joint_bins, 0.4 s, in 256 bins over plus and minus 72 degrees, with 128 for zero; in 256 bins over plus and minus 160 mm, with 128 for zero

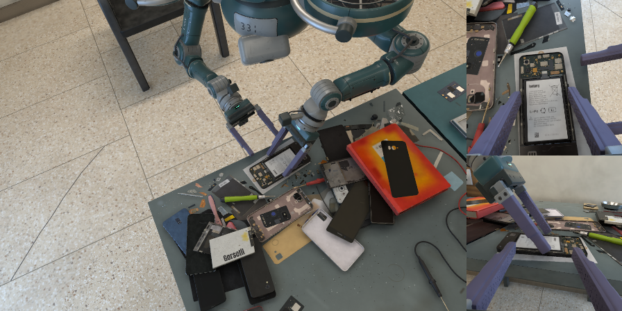R joints 20 19 -51 108 -156 21 7, 384 98 788, 58 80 -12, 80 -59 -4, 80. L joints 83 60 -89 110 -103 52 14, 425 155 782, 45 -37 -81, -63 -77 0, 66. Torso joints 378. Camera 890 311 1665, -43 -27 -86, -35 93 -12

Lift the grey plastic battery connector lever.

128 128 128 128 128 128 128 255 126 128 127 128 126 126 129 210 128
